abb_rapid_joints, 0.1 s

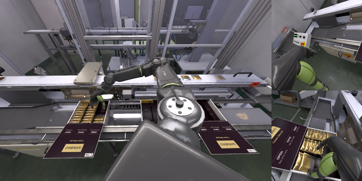R joints 77 63 -95 98 104 -38 8, 477 -216 112, -25 37 -90, 90 42 -8, 45, tips 15 6 124, 15 88 126, 6 43 74, -10 40 66, -21 39 60. L joints 82 59 -49 120 71 -101 51, 450 253 359, 0 0 -100, -100 0 0, 96, tips 15 12 123, 21 -106 124, 4 -106 125, -13 -107 122, -28 -104 102. Torso joints 390. Base. Head -56 45. Camera 68 -68 626, 39 -59 -71, -83 -56 0
T_ROB_R: MoveAbsJ [76.5,63.0,-95.0,97.8,103.8,-38.3,7.9], vmax, fine, tool0;
T_ROB_R: g_MoveTo 44.7;
T_ROB_R: Set_thumb [15.2,6.0,124.4];
T_ROB_R: Set_index [14.7,87.9,125.8];
T_ROB_R: Set_middle [6.4,43.4,74.1];
T_ROB_R: Set_ring [-9.6,39.9,65.7];
T_ROB_R: Set_little [-21.0,39.1,59.8];
T_ROB_L: MoveAbsJ [81.6,58.9,-49.0,120.3,71.2,-100.7,51.5], vmax, fine, tool0;
T_ROB_L: g_MoveTo 96.0;
T_ROB_L: Set_thumb [15.1,12.0,123.1];
T_ROB_L: Set_index [21.1,-105.7,124.2];
T_ROB_L: Set_middle [4.0,-106.2,125.3];
T_ROB_L: Set_ring [-12.5,-106.9,121.5];
T_ROB_L: Set_little [-28.1,-104.4,102.2];
Set_torso [389.5];
Set_base [0.0,0.0,0.0];
Set_head [-55.9,45.0];

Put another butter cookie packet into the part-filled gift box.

T_ROB_R: MoveAbsJ [83.5,65.1,-98.5,103.8,88.2,-42.1,32.7], vmax, fine, tool0;
T_ROB_R: g_MoveTo 31.6;
T_ROB_R: Set_thumb [15.2,15.9,124.4];
T_ROB_R: Set_index [14.7,78.9,125.9];
T_ROB_R: Set_middle [6.4,43.6,73.4];
T_ROB_R: Set_ring [-9.6,39.9,65.6];
T_ROB_R: Set_little [-20.7,39.1,60.0];
T_ROB_L: MoveAbsJ [81.6,58.9,-49.0,120.3,71.3,-100.7,51.5], vmax, fine, tool0;
Set_base [0.1,0.0,0.0];
Set_head [-55.8,45.0];
